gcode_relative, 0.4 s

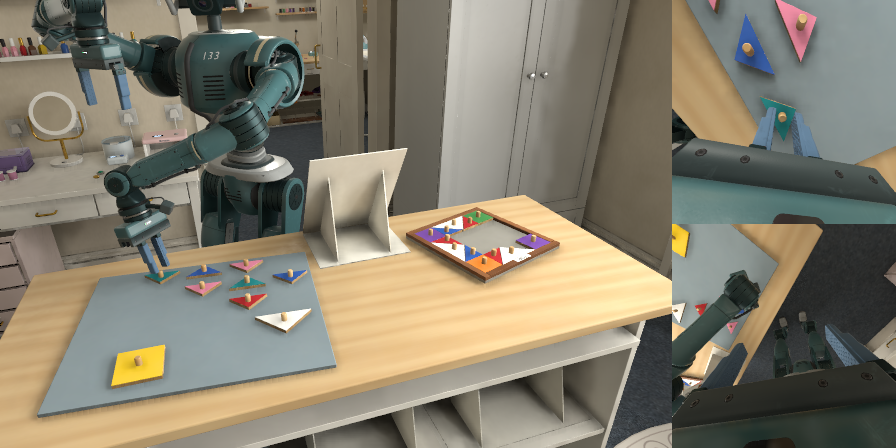R 416 18 405, 0 0 -100, 0 -100 0, 110. L 480 152 50, -1 25 -97, 100 6 0, 24. Base. Camera 1074 1006 613, -76 -47 -45, -51 86 -4

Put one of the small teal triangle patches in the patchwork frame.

T2 G91 G1 X0.0 Y0.0 Z-7.7 A0.0 B0.0 C0.0 S0.0
